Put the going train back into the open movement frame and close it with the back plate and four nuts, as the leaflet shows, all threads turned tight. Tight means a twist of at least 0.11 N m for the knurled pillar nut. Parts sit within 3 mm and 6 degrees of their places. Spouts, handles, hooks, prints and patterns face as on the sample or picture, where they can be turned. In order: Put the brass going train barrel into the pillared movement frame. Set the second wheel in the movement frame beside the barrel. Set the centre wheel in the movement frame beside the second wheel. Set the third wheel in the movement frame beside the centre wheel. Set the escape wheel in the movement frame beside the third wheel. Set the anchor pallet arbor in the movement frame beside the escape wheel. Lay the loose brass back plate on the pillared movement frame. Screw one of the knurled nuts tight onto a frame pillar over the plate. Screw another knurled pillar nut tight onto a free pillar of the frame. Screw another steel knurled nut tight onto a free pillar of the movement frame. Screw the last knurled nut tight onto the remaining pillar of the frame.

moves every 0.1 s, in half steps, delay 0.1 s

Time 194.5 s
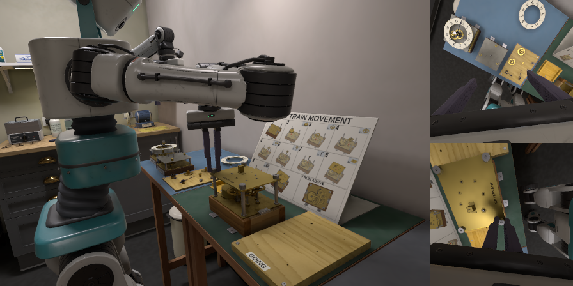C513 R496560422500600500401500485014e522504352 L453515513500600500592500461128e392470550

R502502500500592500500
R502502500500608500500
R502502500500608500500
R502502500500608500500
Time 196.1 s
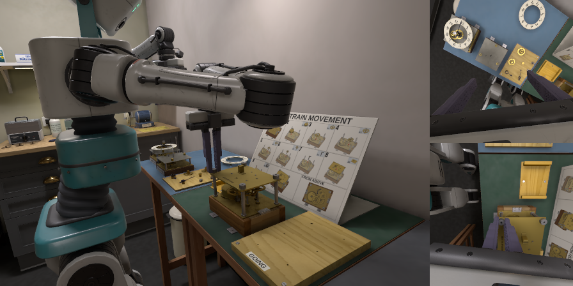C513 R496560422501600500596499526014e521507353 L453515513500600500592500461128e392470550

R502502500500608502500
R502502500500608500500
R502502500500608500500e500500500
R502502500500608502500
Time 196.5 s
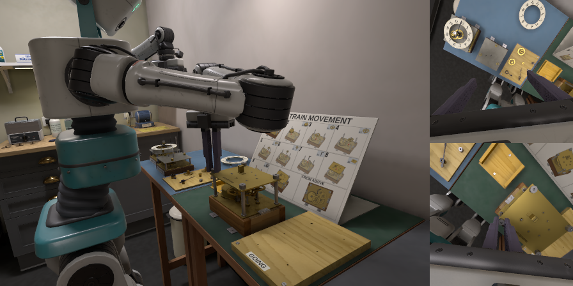C513 R496560422500600500585500447014e521509353 L453515513500600500592500461128e392470550

R502502500500608502500e501484496
R502502500500608500500
R502502500500608500500e500494502
R502502500500608500500
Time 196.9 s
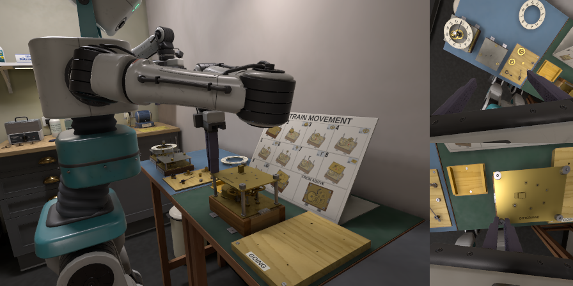C513 R496560422500600500519500402014e522506353 L453515513500600500592500461128e392470550

R502502500500608500510
R502502500500608500508
R502502500500600500500
R502502500500562500500
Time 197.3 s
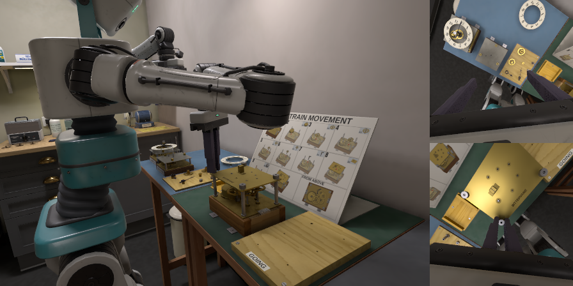C513 R496560422500600500441500419014e521507353 L453515513500600500592500461128e392470550

R502502500500522500500
hold
hold
hold
hold
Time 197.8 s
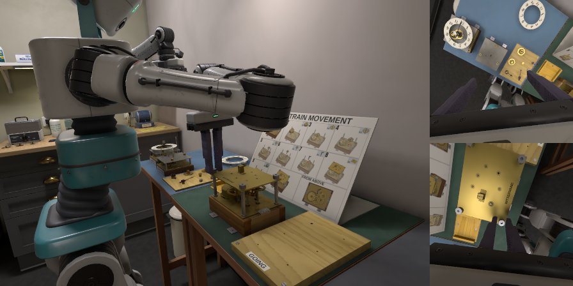C513 R496560422500600500421500439022e521508353 L453515513500600500592500461128e392470550

R500500500500454500500e502492498
R500500500500408500500
R500500500500394500500
R498500500500392500500
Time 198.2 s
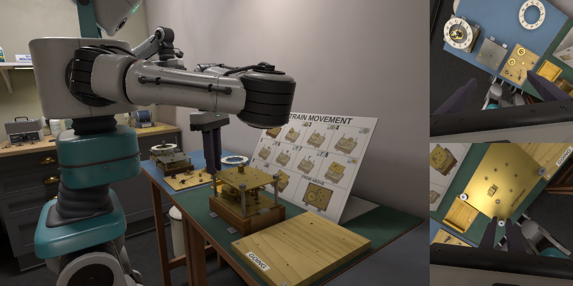C513 R496560422500600500455500411022e521507353 L453515513500600500592500461128e392470550

R500500500500392500500
R500500500500392500500
R500500500500392500500
R500500500500392500500e502488498
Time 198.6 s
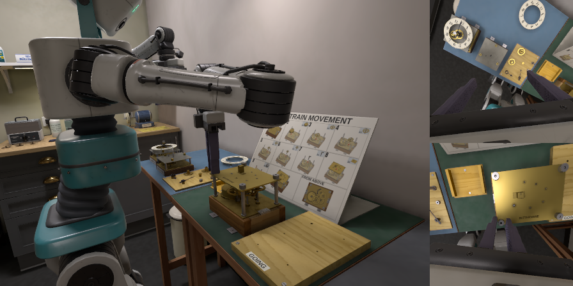C513 R496560422500600500536500407022e521507353 L453515513500600500592500461128e392470550

R500500500500392500500
R500500500500392500500
R500500500500392500500
R500500500500392500500
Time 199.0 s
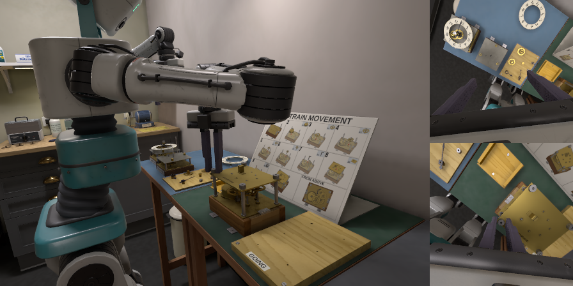C513 R496560422500600500593500463022e522505352 L453515513500600500592500461128e392470550

R500500500500392500500
R500500500500392500500
R500500500500392500500
R500500500500392500500
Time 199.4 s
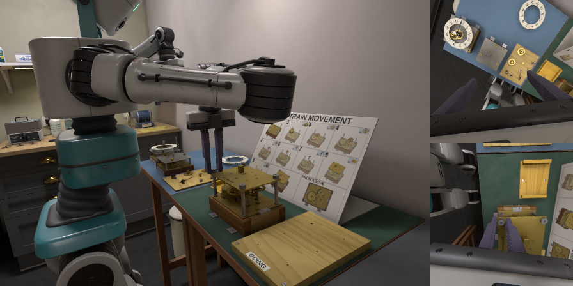C513 R496560422500600500590500544022e522505352 L453515513500600500592500461128e392470550

R500500500502392500500e500492498
R500500500502392500500
R500500500500394500500
R500500500500394500500
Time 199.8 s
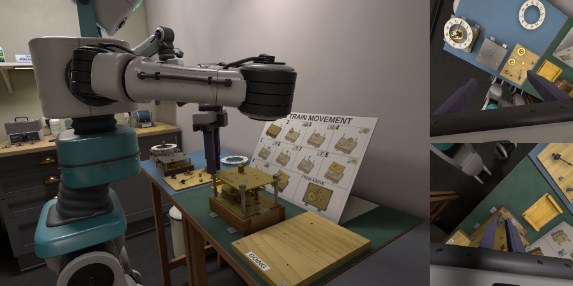C513 R496560422500600500529500596022e522504352 L453515513500600500592500461128e392470550

R500498500502392500500
R500498500502392500500
R500500500500392500500e502492500
R500502500500392500500
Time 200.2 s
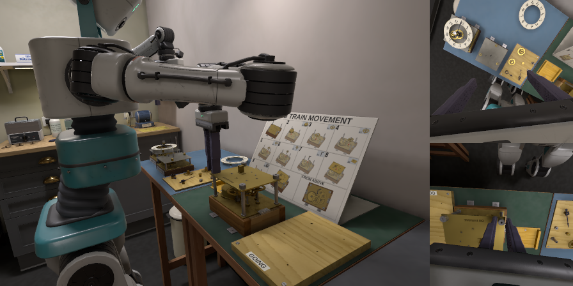C513 R496560422500600500449500586022e522503352 L453515513500600500592500461128e392470550

R500500500502392500500
R500500500502392500478
R500500500500392500500
R500500500500402500500
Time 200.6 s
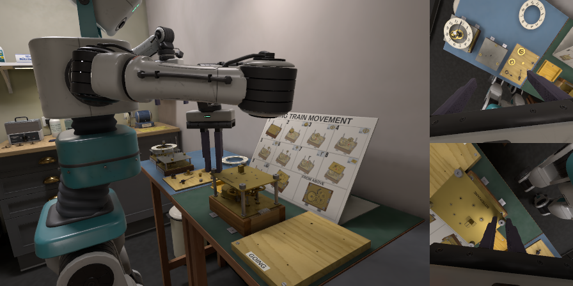C513 R496560422500600500402500521022e522503352 L453515513500600500592500461128e392470550

R500500500500446500500
R500500500500500500500
R500500500500552500500e500492502
R500500500500590500500
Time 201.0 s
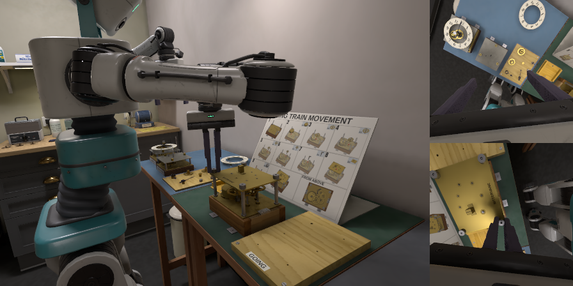C513 R496560422500600500400500496013e522503352 L453515513500600500592500461128e392470550

R500500500500604500500
R502500500500606500500
R502500500500606500500
R502500500498606500500
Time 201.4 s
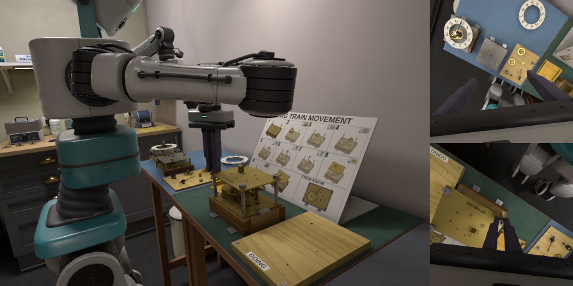C513 R496560422500600501427499568013e522502352 L453515513500600500592500461128e392470550

R502500500498606500500
R502500500500608500500
R502500500500608498500
R502500500498606500500e500500502
